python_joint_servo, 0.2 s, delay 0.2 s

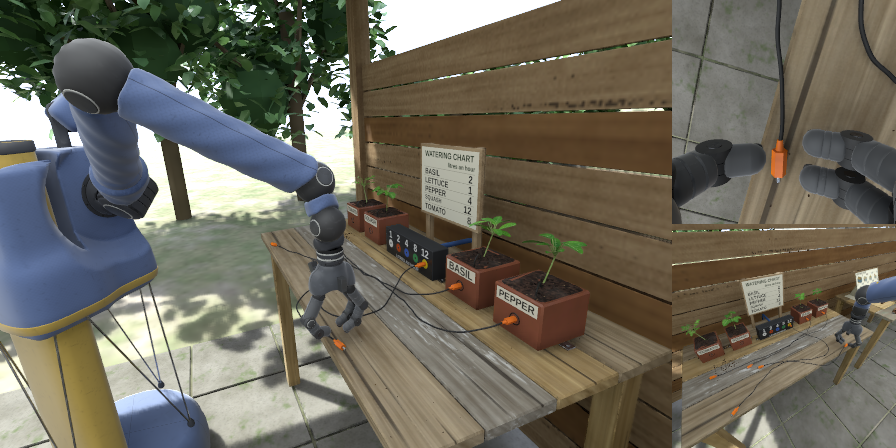R joints 45 138 -87 105 -52 24 96, 34 -937 32, 0 1 -100, 87 -50 0, 26, tips 0 -25 159, 15 23 160, -15 23 160. Torso joints 546. Base. Camera -627 -1304 524, 85 44 -29, 44 -89 -7
arm.servo_j([0.779, 2.406, -1.516, 1.835, -0.915, 0.411, 1.681])
arm.gripper.move(0.026)
arm.move_thumb(0.000, -0.025, 0.159)
arm.move_index(0.015, 0.023, 0.160)
arm.move_middle(-0.015, 0.023, 0.160)
torso.move(0.546)
base.move(0.000, 0.000, 0.000)

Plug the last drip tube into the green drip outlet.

arm.servo_j([0.797, 2.379, -1.556, 1.836, -0.887, 0.376, 1.675])
arm.gripper.move(0.027)
arm.move_middle(-0.015, 0.024, 0.160)
